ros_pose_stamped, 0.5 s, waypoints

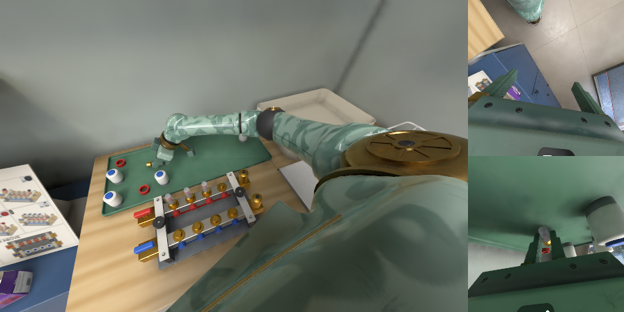R 593 -79 922, 34 52 -78, -84 55 0, 18. L 204 463 1123, 0 1 -100, -50 87 0, 110. Base. Head -42 50. Camera 110 -51 1411, 48 -43 -77, -67 -74 0
right_pose: {position: {x: 0.5926, y: -0.0789, z: 0.9221}, orientation: {x: -0.449, y: 0.829, z: 0.158, w: 0.292}}
right_gripper: {position: 0.0178}
left_pose: {position: {x: 0.2043, y: 0.4630, z: 1.1228}, orientation: {x: -0.259, y: 0.966, z: 0.003, w: 0.003}}
left_gripper: {position: 0.1100}
base: {forward: 0.0000, left: 0.0000, turn_left: 0.000}
head: {pan: -0.732, tilt: 0.872}

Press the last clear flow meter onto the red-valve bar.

right_pose: {position: {x: 0.5921, y: -0.0792, z: 0.9227}, orientation: {x: -0.450, y: 0.829, z: 0.158, w: 0.292}}
right_gripper: {position: 0.0099}
left_pose: {position: {x: 0.2044, y: 0.4630, z: 1.1227}, orientation: {x: -0.259, y: 0.966, z: 0.003, w: 0.003}}
